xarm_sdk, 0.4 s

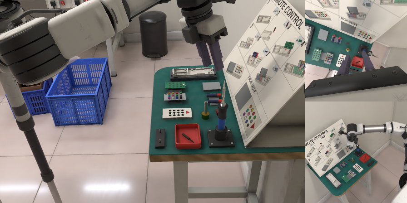R 761 -28 188, 28 -5 -96, 54 -82 20, 35. Base. Camera 669 -721 570, -7 81 -58, 100 4 -7
arm.set_servo_cartesian([761.4, -27.6, 188.3, 168.3, -11.8, 35.8])
arm.set_gripper_position(271)
base.move(0.0, 0.0, 0.0)

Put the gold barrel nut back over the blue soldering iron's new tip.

arm.set_servo_cartesian([752.3, -5.5, 118.8, 177.4, -0.3, 79.7])
arm.set_gripper_position(331)
